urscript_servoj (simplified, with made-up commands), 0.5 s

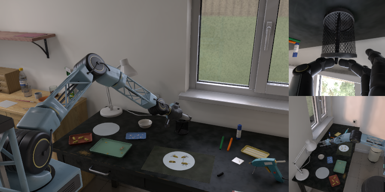R joints -15 71 -37 77 4 -16 -50, 1066 -182 108, 80 -34 -50, 42 91 4, 9, tips 0 -18 158, 30 95 175, 0 15 160, -30 96 176. Torso joints 512. Camera -378 -690 865, 81 45 -37, 48 -88 -3
servoj([-0.2641, 1.2370, -0.6397, 1.3454, 0.0746, -0.2730, -0.8755])
rq_move(240)
set_thumb([0.000, -0.018, 0.158])
set_index([0.030, 0.095, 0.175])
set_middle([0.000, 0.015, 0.160])
set_ring([-0.030, 0.096, 0.176])
set_torso([0.512])

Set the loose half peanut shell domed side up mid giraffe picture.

servoj([-0.2382, 0.9965, -0.5039, 1.5476, -0.1078, -0.2215, -0.9011])
rq_move(173)
set_thumb([0.000, -0.039, 0.161])
set_index([0.030, 0.124, 0.158])
set_middle([0.000, 0.036, 0.162])
set_ring([-0.030, 0.123, 0.158])
